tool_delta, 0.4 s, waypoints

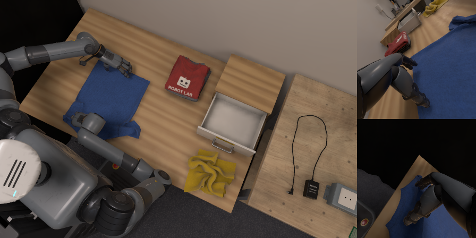R -443 1141 321, -2 100 1, -89 -3 46, 92, tips 16 -8 123, 28 98 126, 6 102 125, -18 102 121. L -313 1143 618, 3 100 -2, -96 3 26, 96, tips 17 11 122, 29 -104 124, 6 -105 125, -18 -105 121. Base. Camera 1196, 0 95 30, 100 0 0

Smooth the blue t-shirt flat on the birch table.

R499499535501500500501t500500500i500504499m500500500r500500501 L496500534498500500500t500500500i500500500m500500500r500500500
